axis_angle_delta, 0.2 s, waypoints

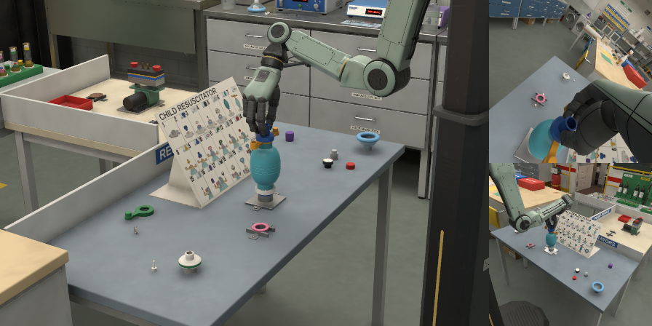R 444 179 234, 0 1 -100, -23 97 1, 21, tips 20 36 148, 30 77 149, 8 76 149, -13 48 78. Base. Camera -1031 1616 994, 68 -62 -39, -68 -73 -2

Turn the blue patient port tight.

position: -0.1 0.0 0.1; rotation: -0.44 0.49 -0.75 0.4; gripper: 1.8; thumb: 0.0 0.5 -0.1; index: 0.0 -0.2 0.0; middle: 0.0 -0.2 0.0; ring: -0.1 0.0 0.0
base: 0.0 0.0 0.0
